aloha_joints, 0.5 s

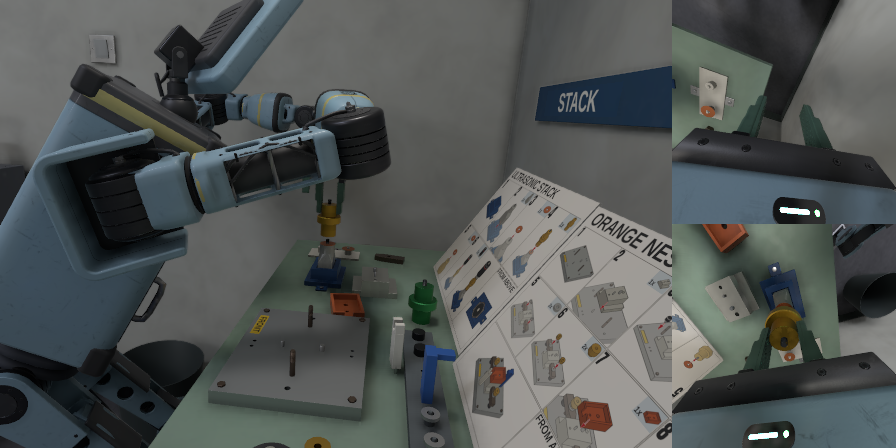R joints 135 10 -86 94 -75 95 -156, 446 25 173, 0 0 -100, -88 48 0, 35. L joints -11 121 45 104 112 -85 19, 477 377 158, -1 0 -100, 27 96 0, 48. Torso joints 370. Base. Camera 156 -916 393, 30 92 -25, 95 -30 5
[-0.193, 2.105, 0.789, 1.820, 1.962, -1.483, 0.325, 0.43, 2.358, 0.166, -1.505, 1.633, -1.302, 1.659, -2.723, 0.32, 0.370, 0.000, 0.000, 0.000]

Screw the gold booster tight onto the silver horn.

[-0.193, 2.105, 0.789, 1.820, 1.962, -1.483, 0.325, 0.43, 2.340, 0.166, -1.516, 1.640, -1.321, 1.646, -2.721, 0.00, 0.370, 0.000, 0.000, 0.000]
